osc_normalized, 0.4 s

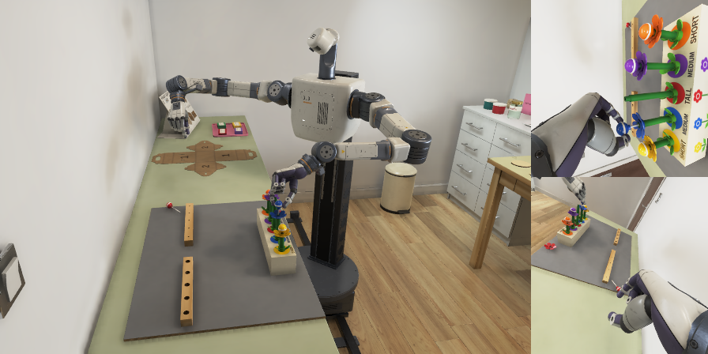R 470 -450 276, -10 17 -98, 84 54 0, 17, tips 15 24 125, 15 70 125, 6 43 74, -10 40 66, -21 39 60. L 679 167 214, 70 15 -70, -22 98 -1, 13, tips 15 -26 124, 15 -63 125, 7 -45 64, -10 -42 57, -22 -41 52. Base. Camera 1625 765 806, -75 -52 -41, -57 82 1

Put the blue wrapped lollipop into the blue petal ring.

[0.000, 0.000, 0.000, 0.000, 0.000, 0.000, 0.63, 0.000, 0.000, 0.000, 0.000, 0.000, 0.000, 0.000, 0.000, 0.000, 0.000, 0.000, 0.000, 0.000, 0.000, 0.000, -0.001, 0.004, -0.099, 0.000, 0.000, 0.000, 1.00, 0.000, 0.000, 0.000, 0.000, 0.000, 0.000, 0.000, 0.000, 0.000, 0.000, 0.000, 0.000, 0.000, 0.000, 0.000, 0.000, 0.000, 0.000]
